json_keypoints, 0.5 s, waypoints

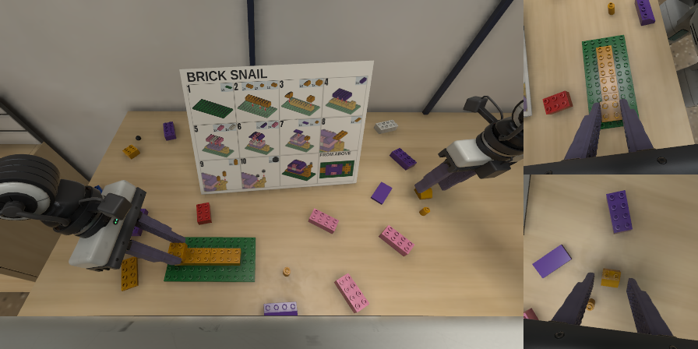R 450 -429 45, 12 2 -99, 12 -99 0, 53. L 286 175 62, 0 -41 -91, -100 1 0, 30. Base. Head 0 54. Camera 143 0 522, 58 0 -81, 0 -100 0
{"right": {"points": [436.0, -431.3, 164.2, 446.1, -392.9, 45.1, 454.9, -465.7, 45.0]}, "left": {"points": [286.0, 225.0, 170.8, 260.6, 175.5, 61.6, 310.9, 175.1, 61.6]}, "base": [0.0, 0.0, 0.000], "head": [0.000, 0.949]}

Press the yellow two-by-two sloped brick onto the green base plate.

{"right": {"points": [434.3, -430.8, 139.6, 446.6, -412.3, 20.5, 450.3, -445.5, 20.4]}, "left": {"points": [283.9, 224.0, 162.3, 273.7, 174.3, 53.1, 293.7, 174.2, 53.1]}, "base": [-0.1, 0.0, 0.000]}
